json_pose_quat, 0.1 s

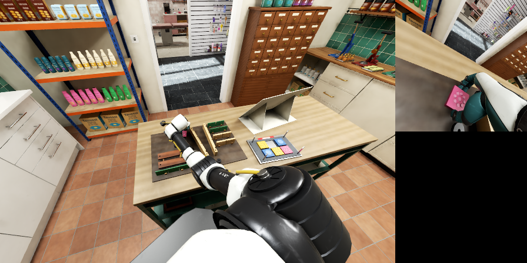R 602 -378 25, 0 1 -100, 75 -66 -1, 51, tips 15 14 124, 24 81 125, 6 81 125, -9 40 59, -21 40 54. Base. Head -40 46. Camera 56 -56 693, 53 -45 -72, -64 -77 0
{"arm": {"position": [0.602, -0.378, 0.025], "rotation": [0.003, -0.910, -0.415, -0.001], "gripper": 0.051, "thumb": [0.015, 0.014, 0.124], "index": [0.024, 0.081, 0.125], "middle": [0.006, 0.081, 0.125], "ring": [-0.009, 0.040, 0.059], "little": [-0.021, 0.040, 0.054]}, "base": [0.000, 0.000, 0.000], "head": [-0.698, 0.799]}

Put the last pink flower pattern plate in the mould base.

{"arm": {"position": [0.603, -0.378, 0.029], "gripper": 0.037, "thumb": [0.016, 0.028, 0.123], "index": [0.023, 0.073, 0.125], "middle": [0.006, 0.073, 0.124], "ring": [-0.010, 0.041, 0.057], "little": [-0.021, 0.041, 0.052]}}
